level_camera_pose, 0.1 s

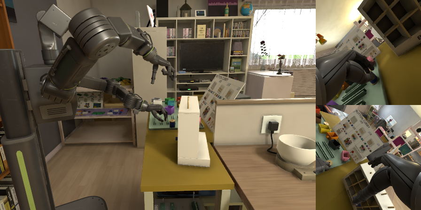R 21 118 821, 8 100 2, 92 -8 38, 81, tips 13 -11 103, 20 89 104, 5 90 105, -8 34 56, -18 32 50. L 24 353 951, 50 87 1, -87 50 -2, 5, tips 12 -31 104, 20 -48 105, 5 -49 105, -8 -34 55, -18 -33 50. Base. Camera 1200, -1 27 96, 100 2 0
R505530455508600502592492538081t500500500i500500500m500500500r500500500l500500500 L506588488550587501413550498005t500500500i500500500m500500500r500500500l500500500 B500500500

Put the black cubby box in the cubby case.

R505529455508600502592492538081 L506588488550586501414550498005 B513525564
